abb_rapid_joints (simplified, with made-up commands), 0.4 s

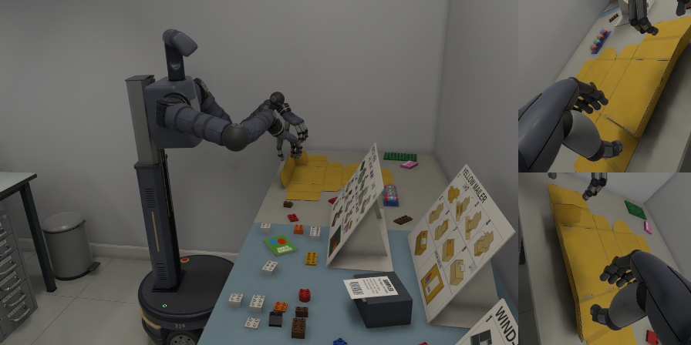R joints 79 36 -88 113 55 -61 45, 505 -28 130, 0 0 -100, 78 63 1, 42, tips 15 22 124, 21 77 125, 4 81 125, -12 83 121, -27 84 109. L joints 27 26 -6 111 52 -90 -18, 538 200 139, 10 -8 -99, -72 68 -13, 60, tips 15 -9 124, 21 -84 125, 4 -84 125, -12 -85 122, -27 -88 109. Torso joints 682. Base. Camera 550 -1775 726, -9 93 -36, 100 8 -5
T_ROB_R: MoveAbsJ [79.1,36.3,-88.0,113.2,54.9,-60.8,44.8], v10, fine, tool0;
T_ROB_R: g_MoveTo 41.9;
T_ROB_R: Set_thumb [15.3,21.8,123.5];
T_ROB_R: Set_index [21.0,76.6,124.6];
T_ROB_R: Set_middle [4.0,80.9,124.6];
T_ROB_R: Set_ring [-12.3,82.8,121.5];
T_ROB_R: Set_little [-27.5,83.7,109.4];
T_ROB_L: MoveAbsJ [26.8,26.2,-6.4,110.6,52.5,-89.6,-18.2], v10, fine, tool0;
T_ROB_L: g_MoveTo 59.8;
T_ROB_L: Set_thumb [15.1,-9.5,124.5];
T_ROB_L: Set_index [21.1,-84.3,125.1];
T_ROB_L: Set_middle [4.0,-84.2,125.1];
T_ROB_L: Set_ring [-12.4,-84.6,122.0];
T_ROB_L: Set_little [-27.5,-87.7,109.4];
Set_torso [682.3];
Set_base [0.0,0.0,0.0];

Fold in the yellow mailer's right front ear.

T_ROB_R: MoveAbsJ [76.2,38.5,-88.4,126.4,42.4,-77.1,70.8], v150, fine, tool0;
T_ROB_R: g_MoveTo 49.0;
T_ROB_R: Set_thumb [15.2,14.7,124.0];
T_ROB_R: Set_index [21.1,78.7,125.1];
T_ROB_R: Set_middle [4.0,78.6,124.9];
T_ROB_R: Set_ring [-12.3,79.4,121.5];
T_ROB_R: Set_little [-27.5,81.3,109.4];
T_ROB_L: MoveAbsJ [35.3,25.2,-12.4,98.8,61.1,-92.8,-33.3], v150, fine, tool0;
T_ROB_L: g_MoveTo 62.6;
T_ROB_L: Set_thumb [14.6,-7.6,124.4];
T_ROB_L: Set_index [21.1,-85.1,125.0];
T_ROB_L: Set_middle [4.0,-86.0,125.1];
T_ROB_L: Set_ring [-12.4,-85.7,122.0];
T_ROB_L: Set_little [-28.0,-88.5,109.5];
Set_torso [683.3];
Set_base [0.1,0.0,0.0];
